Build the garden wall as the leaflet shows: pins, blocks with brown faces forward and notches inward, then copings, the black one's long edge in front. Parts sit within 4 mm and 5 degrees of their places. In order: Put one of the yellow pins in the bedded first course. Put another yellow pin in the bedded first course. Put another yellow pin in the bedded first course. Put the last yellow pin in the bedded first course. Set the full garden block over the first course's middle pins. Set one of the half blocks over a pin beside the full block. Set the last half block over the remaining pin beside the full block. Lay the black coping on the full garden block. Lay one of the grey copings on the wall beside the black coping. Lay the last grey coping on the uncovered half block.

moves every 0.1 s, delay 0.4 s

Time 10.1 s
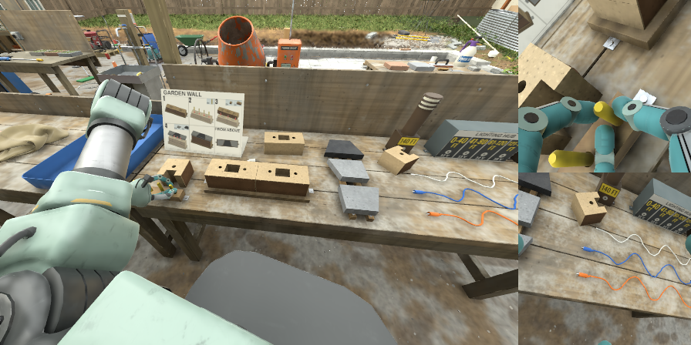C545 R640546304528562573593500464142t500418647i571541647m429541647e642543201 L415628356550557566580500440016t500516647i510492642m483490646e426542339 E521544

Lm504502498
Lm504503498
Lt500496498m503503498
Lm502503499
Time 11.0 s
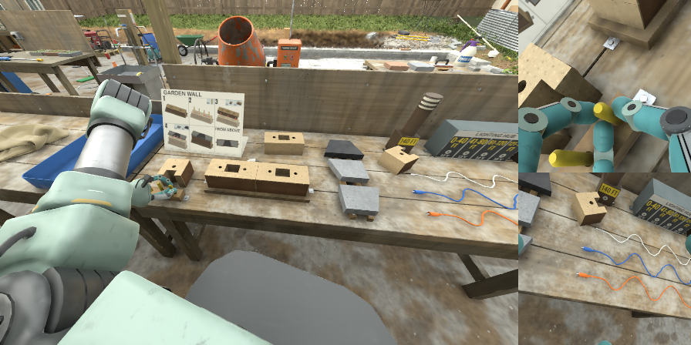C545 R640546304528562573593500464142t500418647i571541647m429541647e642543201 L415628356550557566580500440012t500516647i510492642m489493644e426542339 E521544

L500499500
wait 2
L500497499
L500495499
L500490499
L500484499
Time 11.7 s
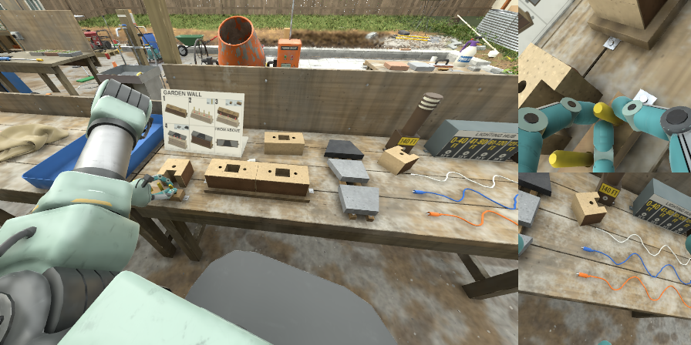C545 R640546304528562573593500464142t500418647i571541647m429541647e642543201 L415628357550557566580500440012t500516647i510492642m489493644e426542340 E521544

L499477499
L499472499
L499468499
L500466499
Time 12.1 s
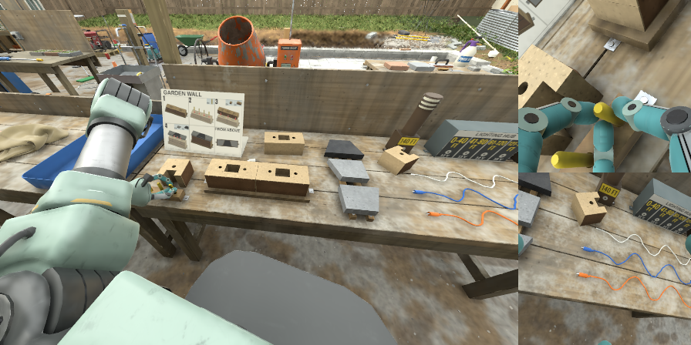C545 R640546304528562573593500464142t500418647i571541647m429541647e642543201 L415626357550557566580500440011t500516647i509493642m489493644e427539339 E521544

L500467499
L500471499
L500478499
L499484499
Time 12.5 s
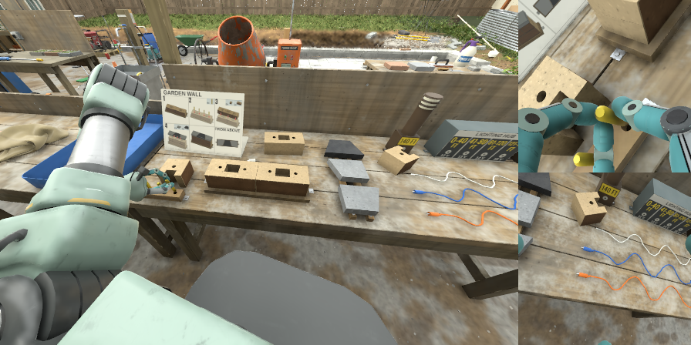C545 R640546304528562573593500464142t500418647i571541647m429541647e642543201 L415618356549557566580500440011t500516647i509493641m489493644e428534338 E521544

L499491499
hold
hold
hold
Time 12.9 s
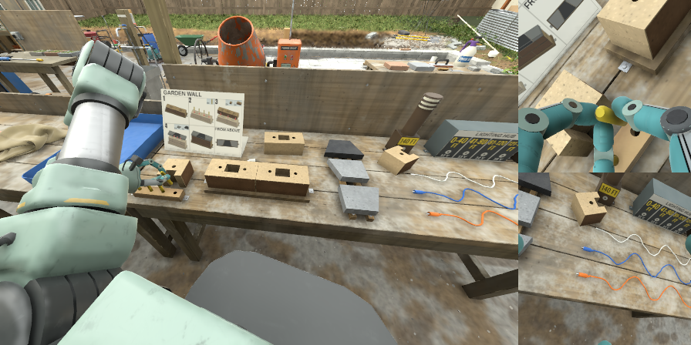C545 R640546304528562573593500464142t500418647i571541647m429541647e642543201 L415608357549557566580501440011t500516647i509493641m489493644e431525337 E521544

B501498501
B504490505
B509479510
B515467516
B520457520
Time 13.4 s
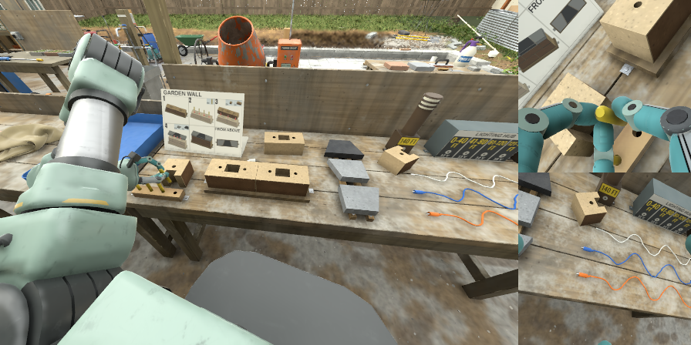C545 R640546304528562573593500464142t500418647i571541647m429541647e642543201 L415606356550557566580500440011t500516647i509493641m489493644e431524336 E521544

B525448525
B528442528
B530438531
B530436531
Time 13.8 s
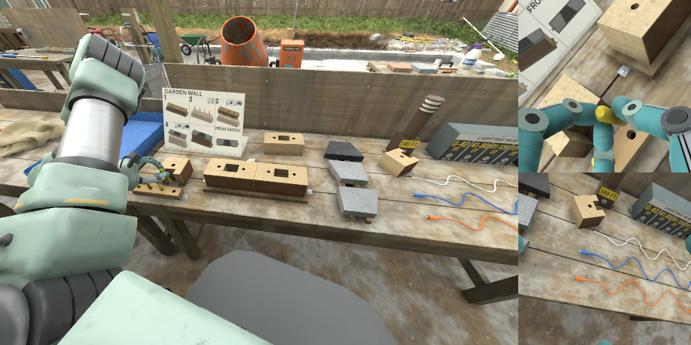C545 R641546304529561573593499464142t500418647i571541647m429541647e647544203 L416607357550556566580500440011t500516647i509493641m489493644e436524336 E521544

B531436532
B530438530
B527442528
B524447525
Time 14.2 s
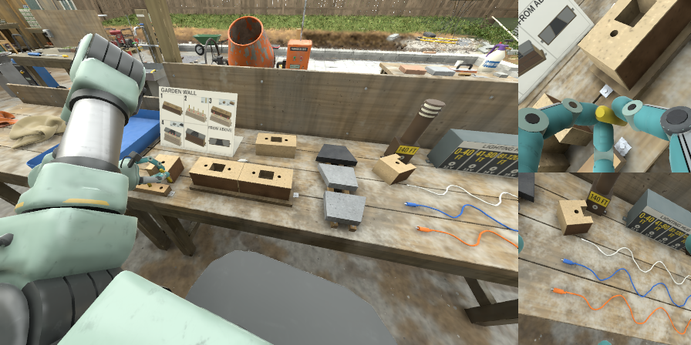C545 R640547304528562573593500464142t500418647i571541647m429541647e645543204 L415607357550557566580500440011t500516647i509493641m489493644e434524336 E521544

B520456521
B516466517
B510478511
B505489506
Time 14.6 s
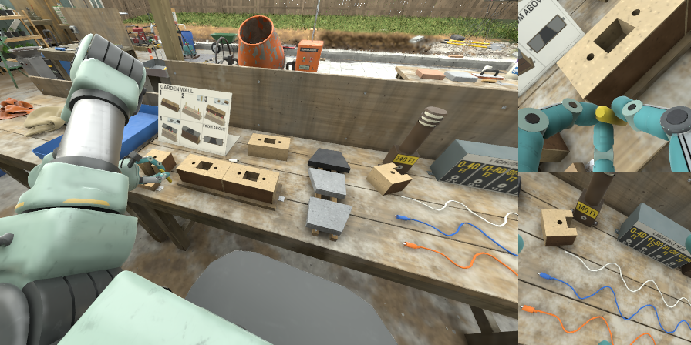C545 R641547304528562573593500464142t500418647i571541647m429541647e644543202 L415607356550557566580500440011t500516647i509493641m489493644e433523335 E521544

hold
hold
hold
hold
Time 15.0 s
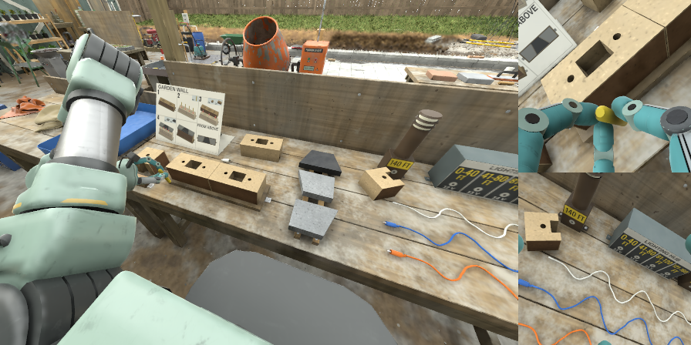C545 R639547304528562574593500464142t500418647i571541647m429541647e640543202 L414606357549557566580501440011t500516647i509493641m489493644e428524337 E521544

hold
hold
hold
hold
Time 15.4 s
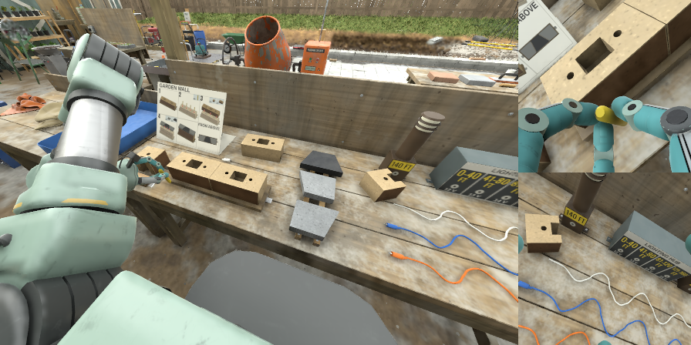C545 R640546304528562573593500464142t500418647i571541647m429541647e642544201 L415607356550556566580500440011t500516647i509493641m489493644e432524336 E521544

hold
hold
hold
L507498500500502500500
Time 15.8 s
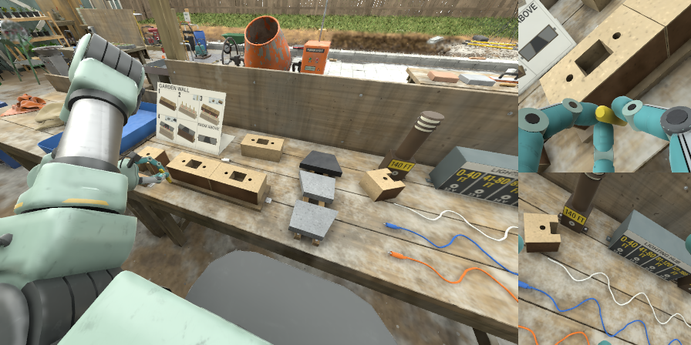C545 R640547304528562573593500464142t500418647i571541647m429541647e641543201 L415607356550557566580500440011t500516647i509493641m489493644e431524336 E521544

L516497500499505501500
L532494501499509502500
L546492502498513503500
L558490504498517503500
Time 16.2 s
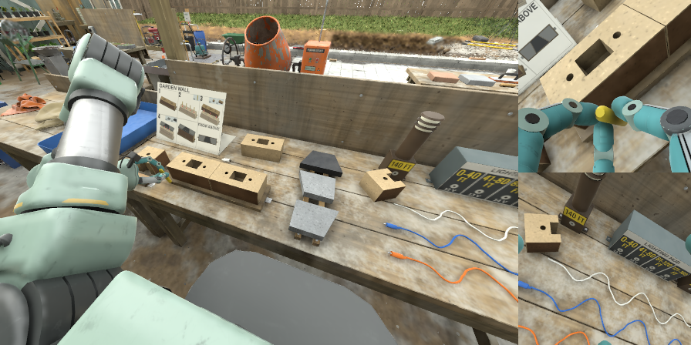C545 R640546304528562573593500464142t500418647i571541647m429541647e642543201 L415606357550557566580500439011t500516647i509493641m489493644e431524336 E521544

L565489504497519503500
L568489505498520503500
L569490504498520502500e565490491
L569492504499521502500
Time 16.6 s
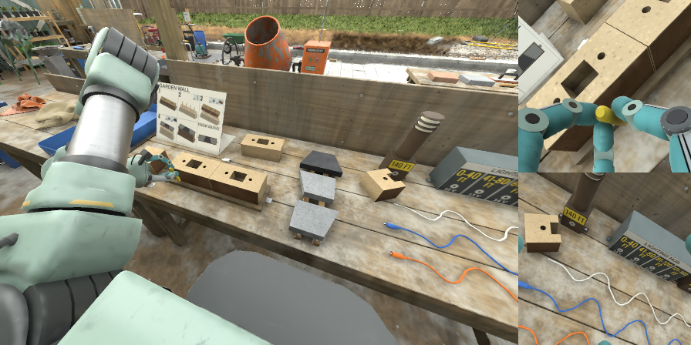C545 R640546304528562573593500464142t500418647i571541647m429541647e642543201 L429605357556559558571501429011t500516647i509493641m489493644e444521337 E521544

L569493504499521501500
L568494505499521501500
L568495505499521500500
L565496505499520499500
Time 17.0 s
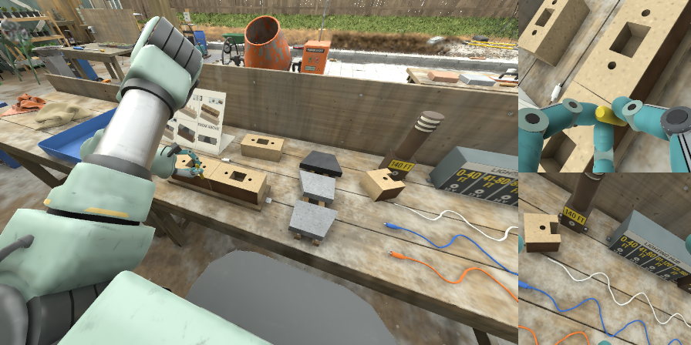C545 R640547304528562573593500464142t500418647i571541647m429541647e641543201 L449602358565562544555501417011t500516647i509493641m489493644e460518336 E521544

L560496504500518499500e541505484
L547497503500514499500e530504487
L532497502500510499500
L516498501
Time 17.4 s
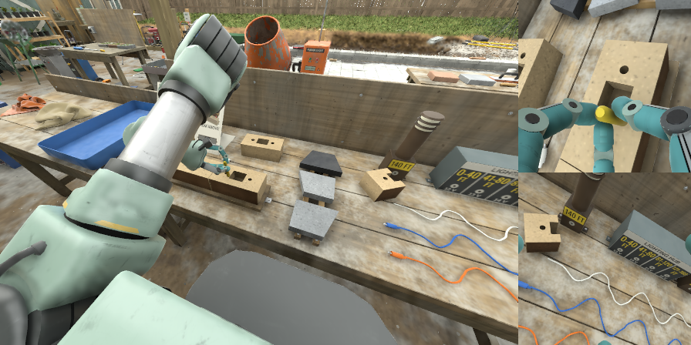C545 R640546304528562573593500464142t500418647i571541647m429541647e641543201 L476600360573564524530501405011t500516647i509493641m489493644e484518329 E521544

L506498500
hold
hold
hold
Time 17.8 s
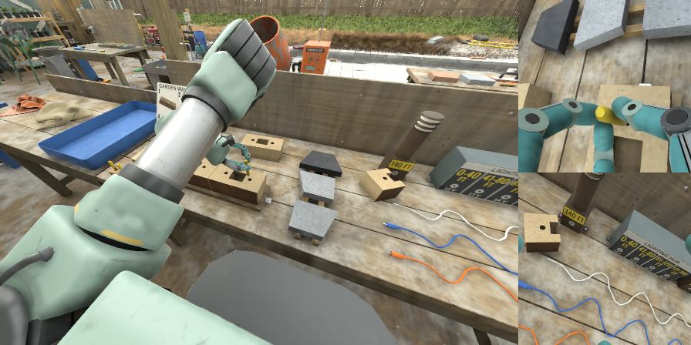C545 R640547304528562573593500464142t500418647i571541647m429541647e641543201 L490600361576563513516500401011t500516647i509493641m489493644e492519325 E521544

hold
hold
L498499500
L497499500
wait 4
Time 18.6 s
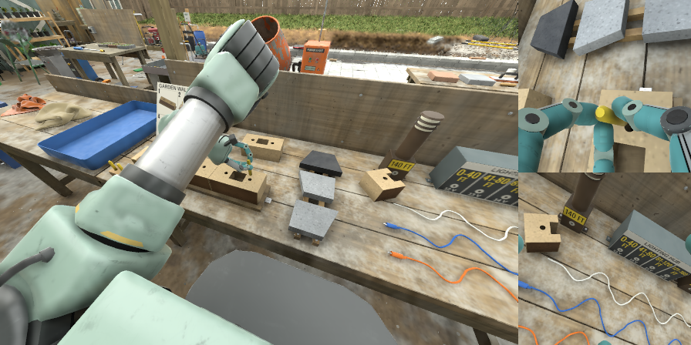C545 R640546304528562573593500464142t500418647i571541647m429541647e641543201 L490599361577563513516500401011t500516647i509493641m489493644e492519325 E521544

L499502499500500502500
L500506499499500504500
L500511498498500505500
L500514499498499505500
L500515499499499504500
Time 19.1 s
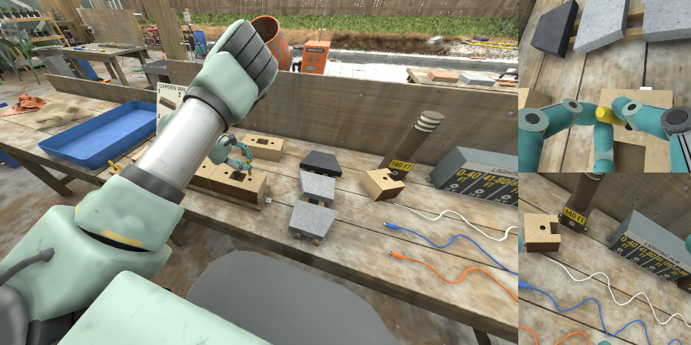C545 R640546304528562573593500464142t500418647i571541647m429541647e641543201 L490600361576563513516500401011t500516647i509493641m489493644e492519325 E521544

L499516499
L499519499
L498522499
L498522499
